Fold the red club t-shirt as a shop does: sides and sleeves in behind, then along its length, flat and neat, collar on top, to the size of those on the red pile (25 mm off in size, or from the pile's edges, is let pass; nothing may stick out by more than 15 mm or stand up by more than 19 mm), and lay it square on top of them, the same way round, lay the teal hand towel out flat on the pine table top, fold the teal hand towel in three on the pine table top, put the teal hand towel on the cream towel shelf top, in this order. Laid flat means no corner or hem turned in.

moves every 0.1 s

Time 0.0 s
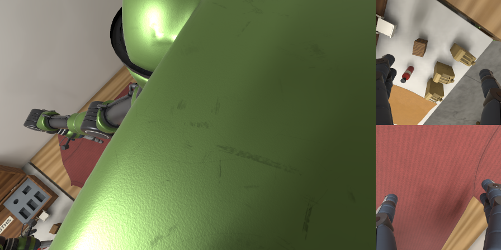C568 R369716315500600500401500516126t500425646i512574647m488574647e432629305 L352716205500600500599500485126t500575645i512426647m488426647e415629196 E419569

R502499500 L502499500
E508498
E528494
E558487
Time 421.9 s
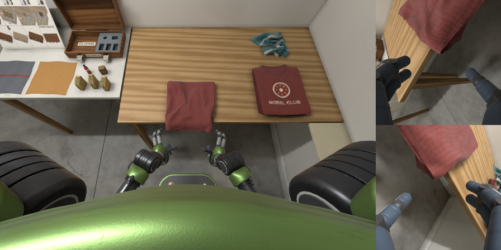C568 R533711315500558582542426552085t500448645i512550647m488551647e578641206 L469711316500558581543574448086t500552646i512449646m488449647e421643207 E500568

R495513501510492488500 L505513500510508512500
R495514502510493488500 L506514500510508512500
R495514501509493487500 L505515501510507512500
R494515502509493487500 L505516501510507513500
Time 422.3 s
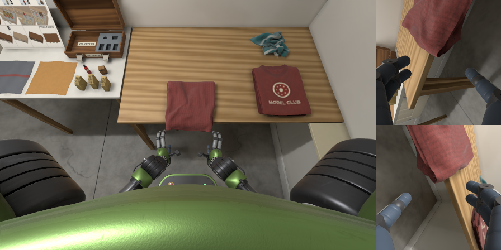C568 R531715316500547588525415546085t500448645i512550647m488551647e586642212 L471715317500547588526585454086t500552646i512449646m488449647e414644214 E500568

R494516502510493487500 L505517501510507513500
R494517503510494487500 L505517500510506513500
R494516502509495488500 L505516501509505512500
R495514502508496489500 L504515501508504512500
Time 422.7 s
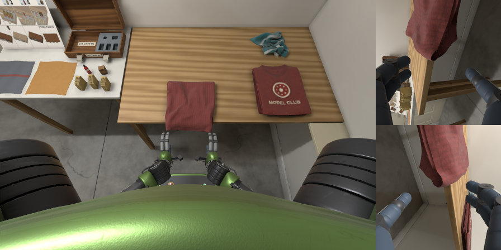C568 R529721317500536593509407536085t500448645i512550647m488551647e590645222 L473721317500536593509593464086t500552646i512449646m488449647e411646222 E500568

R496512502507497491500 L503512501507504510500
R497509502505497493500 L502509500505503507500
R498505501 L501505500
R499502500501499498500 L501502500501500501500
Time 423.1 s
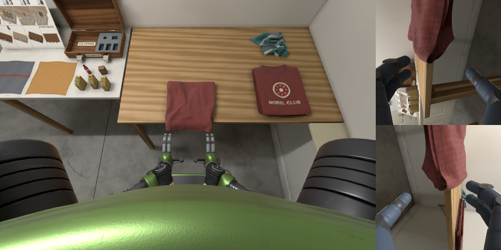C568 R528724317499531595500405531085t500448645i512550647m488551647e589647227 L474724317500531595500595469086t500552646i512449646m488449647e411647227 E500568

hold
hold
hold
R500500503t500493500i500507500m500507500 L500500504t500507500i500493500m500493500
R501499508 L501500508501500500500
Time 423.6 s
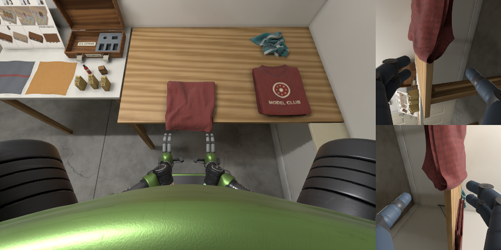C568 R528724318500531595500405531088t500447645i512552647m488552647e589647227 L474724318500531595500595469088t500553646i512448646m488448647e412648227 E500568

R501499514501500500500 L502500514t500505500
R500499519502500500500 L503499518502500500500
R500500522 L503499522
R501500524502500500500 L503499524502500500500
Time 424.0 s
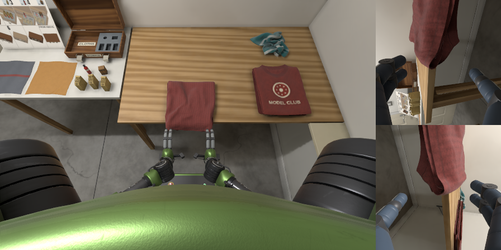C568 R528724324500529596500404529099t500441645i512557647m488557647e584648225 L475724324500529596500596471098t500558646i512443646m488443647e417649227 E500568

R501500524 L503500524
R500499523 L503500523
R500499522501500500500 L502500522
R500499521 L501499521501500500500
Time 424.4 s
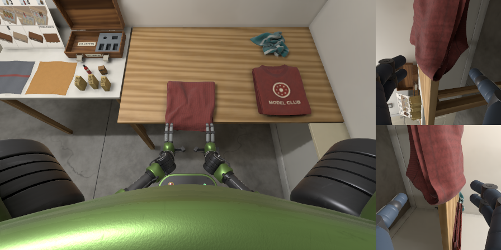C568 R528724332499528596500404528099t500441645i512557647m488557647e577650225 L476724332500528596500596472098t500558646i512443646m488443647e424651227 E500568

R501499520 L500498521
R500498520 L500498520
R500498520 L500498520
R500498519 L500498518
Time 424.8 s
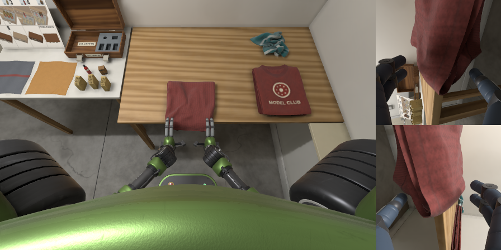C568 R528723339499527596500404527099t500441645i512557647m488557647e571652227 L476723339500527596500596473098t500558646i512443646m488443647e429653229 E500568

R500497515 L500497515
R500496511 L500496511
R500494507 L500494507
R500492504 L500492504
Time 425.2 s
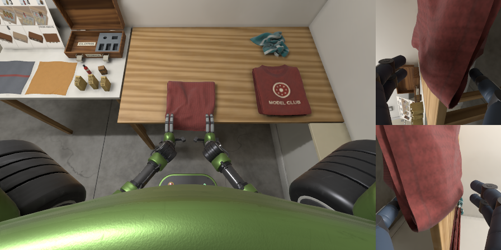C568 R528722344499527596500404527099t500441645i512557647m488557647e569653229 L476722344500527596500596473098t500558646i512443646m488443647e431653230 E500568

R500489502 L500489502
R500487501 L500487501
R500486500 L500486501
R500487500 L500487500
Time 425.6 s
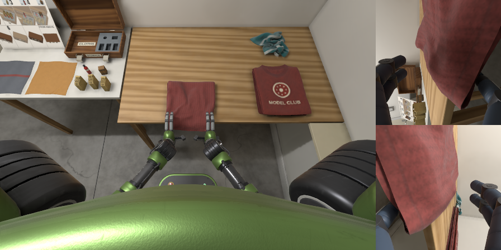C568 R528718345499528596500404528099t500441645i512557647m488557647e569652228 L476718345500527596500596473098t500558646i512443646m488443647e431653230 E500568

R500488499 L500488499
R500490499 L500489498
R500490498 L500490498
R500491497 L500491497
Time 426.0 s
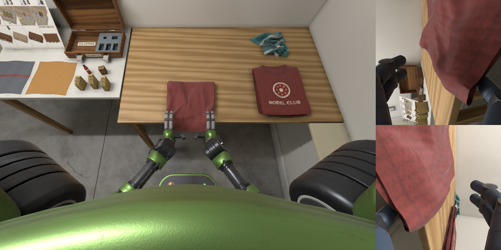C568 R528714345499528596500404528099t500441645i512557647m488557647e570652226 L476714345500527596500596473099t500558646i512443646m488443647e430653228 E500568

R500491496 L500492497
R500492496 L500492496
R500494497 L500494497
R500495498 L500496497
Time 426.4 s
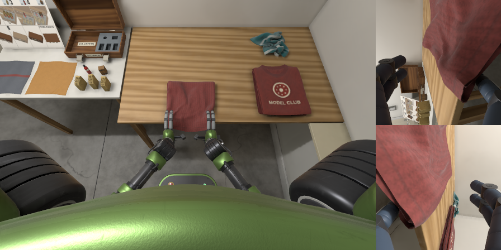C568 R528712343499528596500404528099t500441645i512557647m488557647e571651225 L476712343500527596500596473099t500558646i512443646m488443647e429652227 E500568

hold
R500499499
L500499499
hold
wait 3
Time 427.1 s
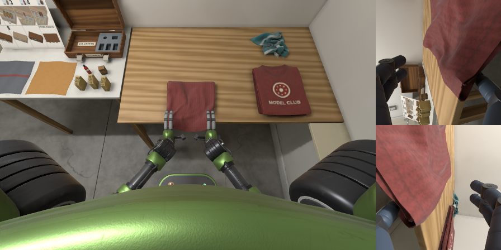C568 R528711343500527596500404527099t500441645i512557647m488557647e571651225 L476711343500527596500596473099t500558646i512443646m488443647e429652227 E500568

R500501498501500500500t500505500i500496500m500496500 L500502498501500500500t500496500i500505500m500504500
R500503497502500500500t500513500i500489500m500488500 L500503497502500500500t500488500i500513500m500512500
R500505496503500500500i500489500 L500505496503500500500m500512500
R500505496504500500500t500512500i500489500m500488500 L500505496504500500500t500489500i500512500m500512500
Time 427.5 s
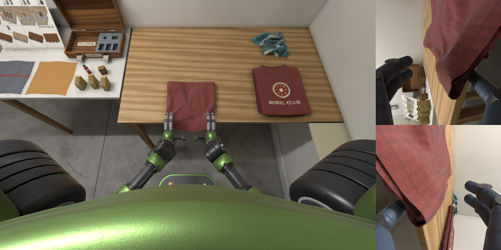C568 R528712342500525597500403525077t500452645i512547647m488547647e572651225 L476712342500525597500597475077t500548646i512454646m488453647e428652227 E500568

R500504496504500500500t500512500i500488500m500488500 L500504496504500500500t500489500i500512500m500512500
R500503496504500500500t500512500i500488500m500488500 L500503497504500500500t500488500i500512500m500512500
R500503496504500500500t500512500i500488500m500488500 L500503497503500500500t500488500i500512500m500512500
R500503497504500500500t500501500i500499500m500499500 L500504497503500500500t500496500i500502500m500502500
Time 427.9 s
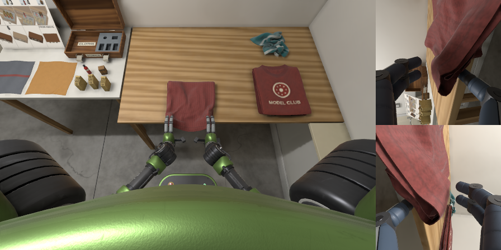C568 R528713341500520598500402520050t500466645i512534647m488534647e573651225 L476714341500521598500598479050t500535646i512467647m488467647e427652227 E500568

R500503497504500500500t500509499i500493499m500493499 L500503497504500500500t500492498i500506499m500507499
R500503497503500500500t500503500i500496500m500496500 L500503497504500500500t500496500i500503500m500504500
R500503497503500500500t500505500i500495500m500495500 L500503497504500500500t500492498i500506499m500506499
R500504497503500500500t500506499i500495499m500495499 L500503497504500500500t500482495i500514497m500514497
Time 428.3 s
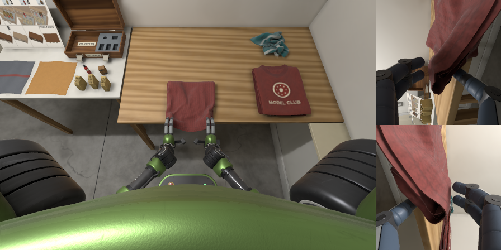C568 R528715340500516599500401516042t500470645i512530647m488529647e574651225 L476715340500516599500599484039t500528644i512472646m488472646e427652227 E500568

R500504497504500500500t500517495i500487497m500487497 L500503497503500500500t500497500i500502500m500503500
R499503497504500500500t500504500i500497500m500497500 L500504497503500500500t500505502i500498501m500498501
R499503498504500500500t500495502i500502501m500503501 L500503498504500500500t500509503
R500503498504500500500 L500503498504500500500i500497501
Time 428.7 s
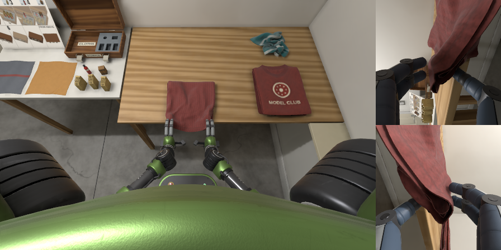C568 R528716340500511599500401511034t500475645i512525646m488526646e574651226 L476716340500512599500599488038t500528645i512473646m488473646e426652228 E500568

R500503498504500500500 L500503498504500500500
R500504497503500500500t500498500 L500503497503500500500
R500503498503500500500i500501500 L500504497503500500500
R500503498503500500500 L500504498504500500500
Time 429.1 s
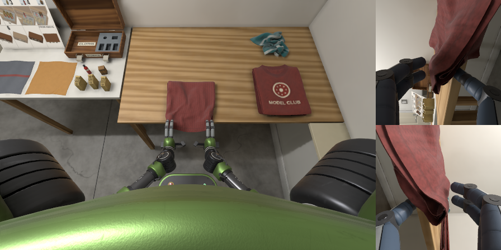C568 R528717339500507600500400507039t500471646i512527646m488528646e574651227 L476717339500508600500600492039t500529645i512472647m488473646e426652229 E500568

R500502498504500500500 L500502498504500500500
R500501498504500500500 L500501498504500500500
hold
hold
